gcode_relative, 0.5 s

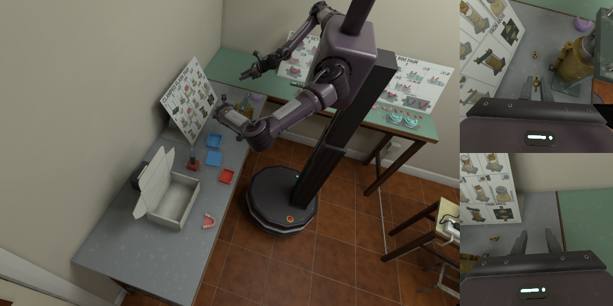R 480 -261 158, 76 4 -64, 6 -100 0, 38. L 491 42 92, 16 -69 -71, -97 -22 -1, 15. Base. Camera 233 1018 1039, 12 -61 -78, -95 -30 8

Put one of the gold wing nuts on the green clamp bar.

T2 G91 G1 X-64.3 Y-0.6 Z85.9 A-0.1 B0.1 C-7.5 S0.1
